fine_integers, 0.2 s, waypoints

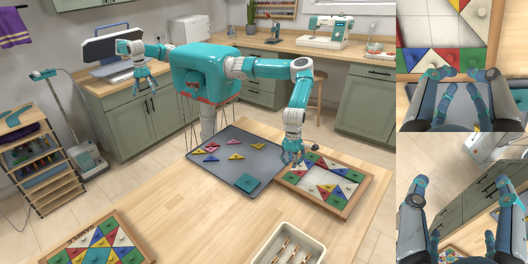R 417 -40 297, 0 0 -100, 0 100 0, 126, tips 0 -73 123, 72 0 123, 0 72 123, -72 0 123. L 258 715 82, 2 12 -99, 75 65 9, 26, tips 0 20 123, 20 0 123, 0 -20 123, -20 0 123. Base. Camera 1013 979 766, -56 -61 -56, -69 72 -10
41698,-3983,29682,-29,-31390,5,12610,0,-7258,12321,7238,0,12328,0,7239,12327,-7237,0,12328,25775,71456,8238,-12834,-28278,-1818,2598,0,1973,12340,1996,0,12341,0,-1965,12326,-1980,0,12325,0,0,0

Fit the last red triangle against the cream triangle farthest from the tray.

41716,-3983,29694,-29,-31402,-2,12610,0,-7253,12323,7235,0,12329,0,7235,12329,-7235,0,12329,26355,66043,8227,-12528,-28558,-1529,2616,0,1982,12340,2006,0,12337,0,-1932,12313,-2040,0,12346,3,0,3
